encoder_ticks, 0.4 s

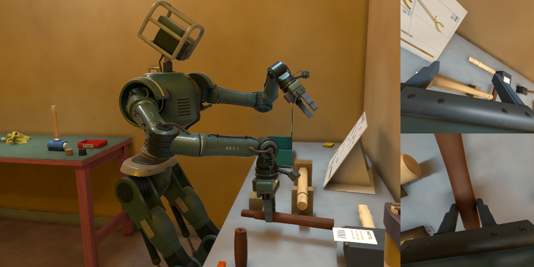R joints 70 46 -81 84 75 -79 -146, 529 -268 67, 7 1 -100, 8 -100 -1, 39. L joints 74 34 -52 106 49 -93 -100, 573 141 329, 67 -10 -73, 28 -88 38, 110. Torso joints 357. Base. Camera 817 -1296 533, -44 88 -19, 90 44 -3
2842,2568,1127,3000,2899,1145,382,39,2891,2435,1451,3252,2604,985,913,110,357,0,0,2048

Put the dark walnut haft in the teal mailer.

2843,2569,1128,3004,2898,1145,383,29,2974,2445,1349,3228,2567,984,830,110,357,0,0,2048
